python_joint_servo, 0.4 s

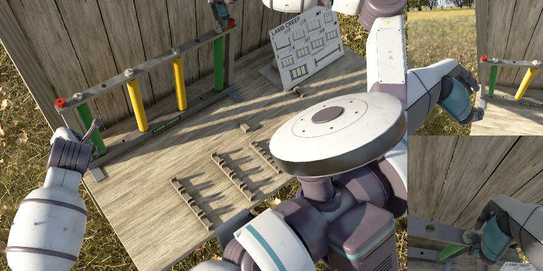R joints 144 46 -113 87 76 -66 60, 892 -307 418, 0 0 -100, 96 -27 0, 4, tips 24 40 133, 27 75 135, 8 54 93. L joints 150 86 -106 127 74 -64 79, 639 364 434, 20 -42 -88, -91 -42 0, 42, tips 21 -27 153, 34 -89 155, 9 -89 154. Torso joints 425. Base. Camera -99 435 1326, 51 -33 -80, -58 -82 -4
right.servo_j([2.519, 0.803, -1.976, 1.518, 1.333, -1.156, 1.043])
right.gripper.move(0.004)
right.move_thumb(0.024, 0.040, 0.133)
right.move_index(0.027, 0.075, 0.135)
right.move_middle(0.008, 0.054, 0.093)
left.servo_j([2.610, 1.510, -1.854, 2.220, 1.295, -1.111, 1.384])
left.gripper.move(0.042)
left.move_thumb(0.021, -0.027, 0.153)
left.move_index(0.034, -0.089, 0.155)
left.move_middle(0.009, -0.089, 0.154)
torso.move(0.425)
base.move(0.000, 0.000, 0.000)

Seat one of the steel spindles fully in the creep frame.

right.servo_j([2.508, 0.803, -1.975, 1.521, 1.323, -1.150, 1.051])
right.gripper.move(0.001)
right.move_thumb(0.025, 0.043, 0.133)
right.move_index(0.027, 0.074, 0.135)
right.move_middle(0.009, 0.054, 0.093)
left.move_thumb(0.022, -0.026, 0.153)
left.move_index(0.034, -0.090, 0.155)
left.move_middle(0.009, -0.090, 0.154)
